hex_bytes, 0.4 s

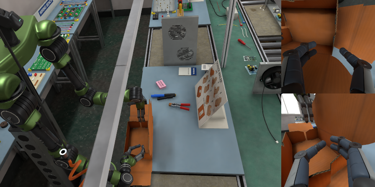R -138 1253 842, 62 2 79, 78 -10 -61, 10, tips 0 -14 144, 12 14 145, -12 12 145. L -118 1210 1049, 4 98 -19, 11 18 98, 60, tips 0 39 145, 12 -39 147, -12 -38 146. Base. Camera 1342, -8 69 72, 99 11 0

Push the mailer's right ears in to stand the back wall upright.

7F082D8217AD81D7D8DCC8007EF80380081080280080E8038C9C5F6ABD4A82869F85C800800800800800800800800800800800800
